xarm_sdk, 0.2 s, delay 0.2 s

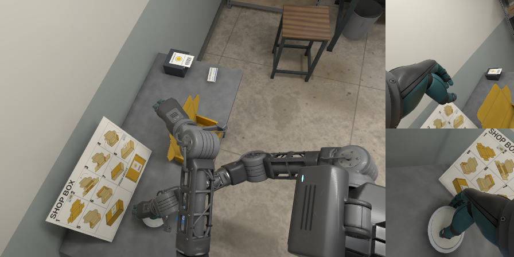R 651 61 843, -1 -1 -100, 95 33 -1, 68, tips 15 9 126, 21 90 126, 4 93 126, -13 103 122. L 596 -203 1267, 36 -25 -90, -73 52 -44, 22, tips 15 -28 124, 21 -65 125, 4 -65 125, -12 -65 121. Base. Camera 347 133 1973, 22 -40 -89, -94 -34 -8
right.set_servo_cartesian([651.4, 60.5, 843.0, -179.3, 0.2, 109.0])
right.set_gripper_position(603)
right.move_thumb(15.3, 8.5, 125.8)
right.move_index(20.6, 90.1, 126.2)
right.move_middle(4.3, 93.2, 125.7)
right.move_ring(-12.7, 103.1, 121.8)
left.set_servo_cartesian([595.9, -203.3, 1267.2, -153.8, 0.2, -125.3])
left.set_gripper_position(194)
left.move_thumb(15.0, -28.1, 124.4)
left.move_index(20.6, -65.1, 125.1)
left.move_middle(4.4, -64.8, 125.2)
left.move_ring(-12.1, -65.4, 121.3)
base.move(0.0, 0.0, 0.0)

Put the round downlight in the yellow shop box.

right.set_servo_cartesian([652.0, 61.0, 835.8, -172.6, 0.2, 109.1])
right.set_gripper_position(806)
right.move_thumb(15.2, -6.5, 124.7)
right.move_index(20.6, 99.1, 125.2)
right.move_middle(4.3, 99.7, 125.6)
right.move_ring(-12.7, 100.3, 121.9)
left.set_servo_cartesian([596.0, -203.2, 1267.3, -153.8, 0.2, -125.3])
left.set_gripper_position(193)
left.move_thumb(15.1, -28.2, 124.4)
left.move_middle(4.4, -65.3, 124.5)
left.move_ring(-12.2, -66.0, 121.5)
base.move(-0.1, 0.0, 0.0)
